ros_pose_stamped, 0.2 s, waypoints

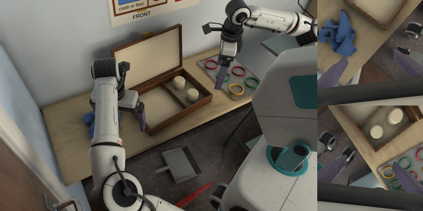R 403 -243 1016, 0 0 -100, 50 -87 0, 128. L 523 156 984, 2 -10 -100, -87 -50 3, 128. Base. Camera 129 434 1652, 41 -48 -77, -75 -67 2
right_pose: {position: {x: 0.4029, y: -0.2435, z: 1.0160}, orientation: {x: 0.966, y: 0.258, z: 0.001, w: 0.001}}
right_gripper: {position: 0.1280}
left_pose: {position: {x: 0.5232, y: 0.1560, z: 0.9842}, orientation: {x: 0.865, y: -0.500, z: 0.031, w: 0.037}}
left_gripper: {position: 0.1280}
base: {forward: 0.0000, left: 0.0000, turn_left: 0.000}

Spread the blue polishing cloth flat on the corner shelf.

right_pose: {position: {x: 0.4029, y: -0.2437, z: 1.0156}, orientation: {x: 0.966, y: 0.258, z: 0.001, w: 0.001}}
left_pose: {position: {x: 0.5266, y: 0.1790, z: 0.9870}, orientation: {x: 0.864, y: -0.504, z: 0.015, w: 0.001}}
